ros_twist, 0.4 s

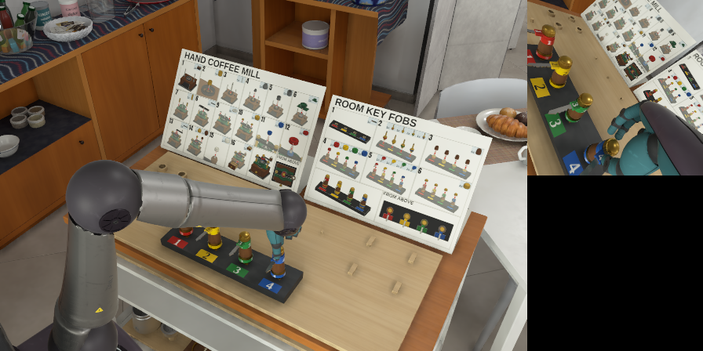R 497 -58 948, -1 0 -100, 73 68 -1, 28, tips 15 25 124, 24 69 125, 7 69 125, -10 40 66, -22 39 60. Base. Camera -104 -610 1783, 56 55 -61, 69 -72 -1

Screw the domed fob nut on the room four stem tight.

twist: {linear: {x: 0.003, y: -0.003, z: -0.002}, angular: {x: 0.00, y: -0.02, z: 2.20}}
gripper: {position: 0.028}
thumb: {thumb_x: 0.000, thumb_y: 0.000, thumb_z: 0.000}
index: {index_x: 0.000, index_y: 0.000, index_z: 0.000}
middle: {middle_x: 0.000, middle_y: 0.000, middle_z: 0.000}
ring: {ring_x: 0.000, ring_y: 0.000, ring_z: 0.000}
little: {little_x: 0.000, little_y: 0.000, little_z: 0.000}
cmd_vel: {linear: {x: 0.000, y: 0.000}, angular: {z: 0.000}}
